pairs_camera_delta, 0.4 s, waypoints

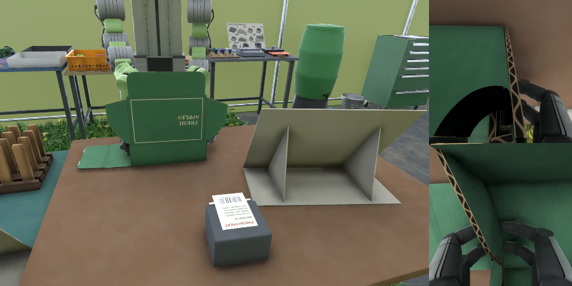R -267 38 968, -4 89 45, 98 -6 20, 0, tips 19 -9 130, 18 4 129, -18 6 130, -18 -8 130. L -47 12 998, 7 100 -5, 98 -6 20, 5, tips 18 11 130, 18 -10 129, -18 -10 128, -18 12 129. Base. Camera 486, 3 -89 -45

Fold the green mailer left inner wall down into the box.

R: position x=+20 y=-19 z=+39 rotation rx=-0.2 ry=+1.7 rz=+0.9 thumb thumb_x=+0 thumb_y=+9 thumb_z=-6 index index_x=+0 index_y=-13 index_z=-8 middle middle_x=+0 middle_y=-14 middle_z=-8 ring ring_x=+0 ring_y=+15 ring_z=-9 | L: position x=+21 y=-12 z=+36 rotation rx=+0.3 ry=+1.8 rz=+0.9 grip=-5 thumb thumb_x=+0 thumb_y=-8 thumb_z=-6 index index_x=+0 index_y=+11 index_z=-7 middle middle_x=+0 middle_y=+14 middle_z=-8 ring ring_x=+0 ring_y=-15 ring_z=-9 | base forward=+0 left=+0 turn_left=+0.0
